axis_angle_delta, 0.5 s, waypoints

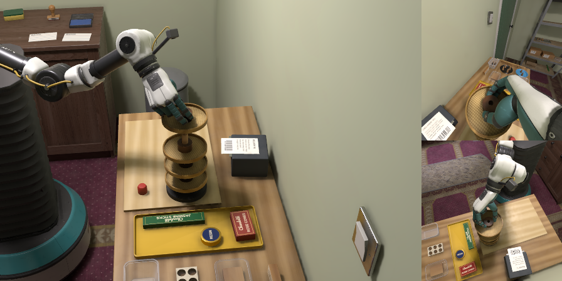R 603 -631 284, 50 -3 -87, -5 -100 0, 33, tips 15 21 124, 25 67 126, 6 71 125, -10 43 56, -22 42 51. Base. Camera 350 -1749 1095, 22 75 -62, 96 -28 0

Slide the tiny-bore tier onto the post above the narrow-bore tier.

position: -0.1 -0.1 -2.3; rotation: -0.35 -0.69 -0.63 0.1; gripper: 1.9; thumb: 0.2 2.2 -0.5; index: -0.2 -1.0 -0.3; middle: 0.0 -0.9 -0.3; ring: 0.0 0.0 0.0; little: 0.1 -0.1 0.0
base: 0.0 0.0 0.0
